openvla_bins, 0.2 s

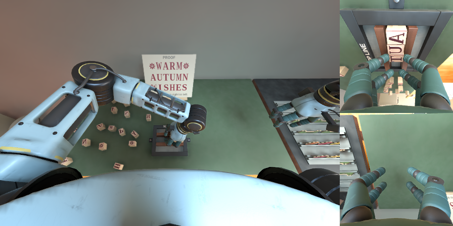R 428 27 428, 0 50 87, -100 0 0, 44, tips 19 -30 131, 19 30 131, -19 30 131, -19 -30 131. L -3 118 543, -39 46 80, 1 87 -50, 25, tips 18 20 131, 19 -21 131, -19 -13 129, -19 13 129. Base. Head 0 60. Camera 579, 0 -50 -87

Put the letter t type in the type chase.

128 128 128 128 128 128 100 128 128 128 128 128 128 128 128 128 128 128 128 128 128 128 128 128 128 26 128 133 130 128 122 130 128 128 128 128 128 128 128 128 128 128 128
